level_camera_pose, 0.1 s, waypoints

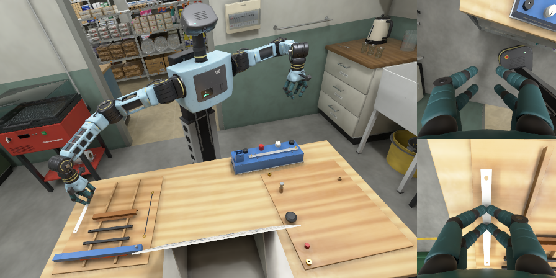R -670 721 613, 0 100 -1, 100 0 9, 0, tips 19 -7 131, 19 8 131, -19 8 131, -19 -7 131. L 377 535 1021, 0 100 0, -94 0 -35, 29, tips 19 23 131, 19 -23 131, -19 -22 131, -19 22 131. Base. Camera 770, -9 60 80, 99 14 0
R333680403500600499600500509000t500500500i500500500m500500500r500500500 L594634505500600500406500465029t500500500i500500500m500500500r500500500 B500500500

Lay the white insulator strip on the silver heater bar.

R333674403500600500600500510000t500510495i500485493m500485493r500514493 L595634505r500499500
